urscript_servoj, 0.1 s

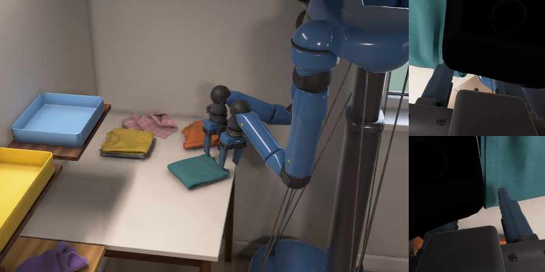R joints -17 -3 118 6 -109 -110, 407 -96 49, 8 12 -99, 77 62 14, 52. L joints -47 -2 118 -8 -110 -8, 340 -16 50, 17 2 -99, -77 -62 -14, 52. Torso joints 646. Base. Camera 155 1773 1232, 13 -85 -51, -99 -16 0
servoj([-0.2891, -0.0470, 2.0643, 0.1020, -1.9011, -1.9230]) # right
rq_move(114) # right
servoj([-0.8118, -0.0416, 2.0600, -0.1396, -1.9125, -0.1449]) # left
rq_move(115) # left
set_torso([0.646])
set_base([0.000, 0.000, 0.0000])

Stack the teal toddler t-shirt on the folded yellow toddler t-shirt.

servoj([-0.2902, -0.0416, 2.0654, 0.1009, -1.9143, -1.9219]) # right
servoj([-0.8102, -0.0393, 2.0616, -0.1401, -1.9165, -0.1478]) # left
set_base([0.000, 0.000, -0.0001])
